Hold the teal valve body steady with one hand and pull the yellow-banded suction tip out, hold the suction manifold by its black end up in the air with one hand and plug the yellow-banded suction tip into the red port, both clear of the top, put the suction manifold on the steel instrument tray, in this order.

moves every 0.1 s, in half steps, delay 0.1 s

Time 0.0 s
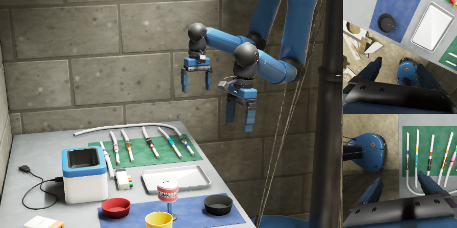C518 R521648771497600494408495462094e586610820 L551647657491599495454500589094e604615718

hold
B501501501
B505504505
B510507509
B514511513
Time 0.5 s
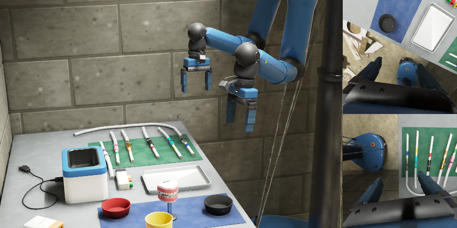C518 R519648767497600493408495460094e583610818 L551646654490599495453500588094e603615716

B518515518
B522518522
B526521526
B529524529
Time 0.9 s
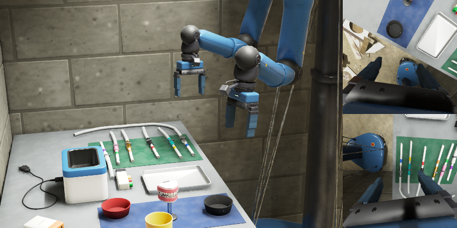C518 R510648750498600493411495454094e572610806 L550646639491599494446500584094e598615707

B531526531
B533528533
B535529535
B536530537
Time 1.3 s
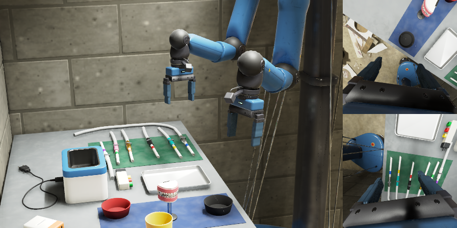C518 R502648728499600493416495446094e556610787 L551646621492599493439500579094e592615691

B537531537
B537531537
B536530536
B535529535
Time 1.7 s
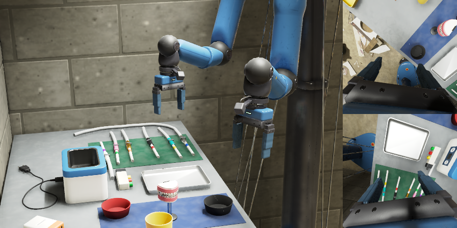C518 R493648699500600493423495437094e541610764 L554647598492599493430500572094e587615672

B533528533
B530525531
B528523528
B525520525
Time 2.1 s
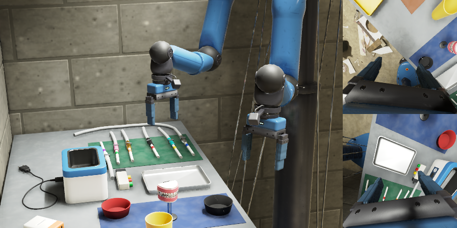C518 R489648673500600493429495430094e530610743 L560647579493599492424500565094e585615656

B521517521
B517514517
B513510513
B508506509
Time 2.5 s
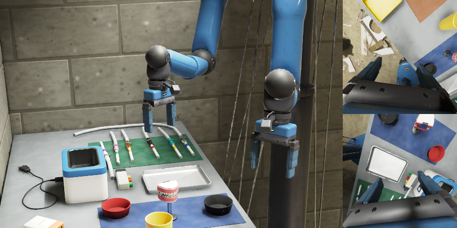C518 R487648659501600493433495426094e524610731 L563647569494599492420500560094e585615647

B504503504
hold
hold
hold
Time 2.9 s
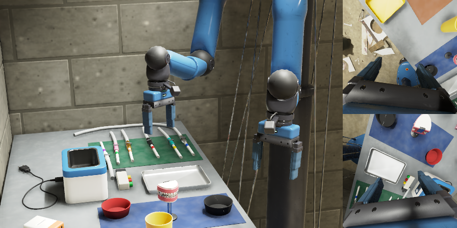C518 R488648658501600493434495425094e524610730 L564647568494599492420500560094e585615646

L500500500
hold
hold
hold
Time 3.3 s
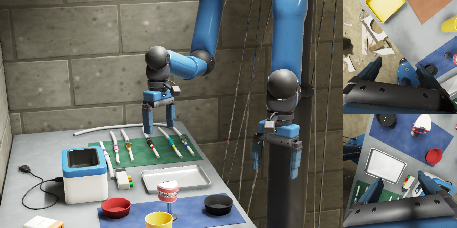C518 R487648657501600493434495425094e524610730 L564647568494599492420500560094e585615646

R501498502
hold
R499500503 L499500503
R485510514498502501500 L484504517500508500500
